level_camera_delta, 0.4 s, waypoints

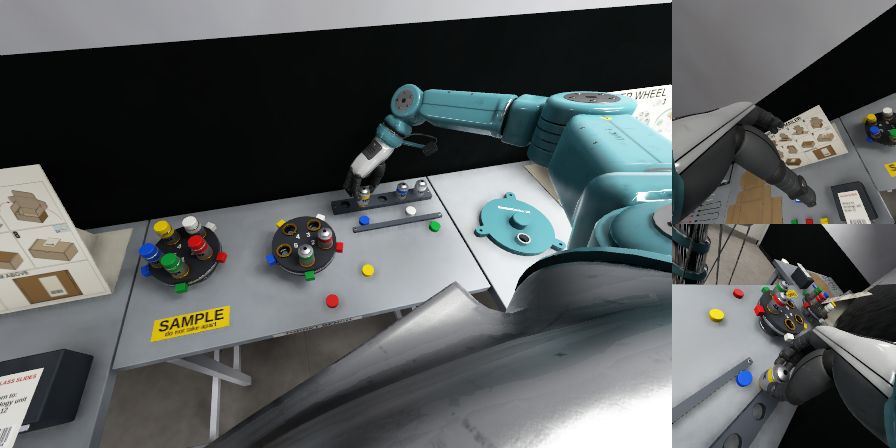R 72 490 462, 0 100 0, -89 0 -46, 24, tips 15 27 124, 24 66 125, 6 67 125. L -510 61 90, 0 100 0, 52 0 -86, 96, tips 15 12 123, 21 -106 124, 4 -106 125. Base. Head -31 54. Camera 590, 0 81 59, 100 0 0

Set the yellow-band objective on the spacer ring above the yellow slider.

R436469452500420500485t502520494i498489497m500489496 L499500500 B500500500 E501500
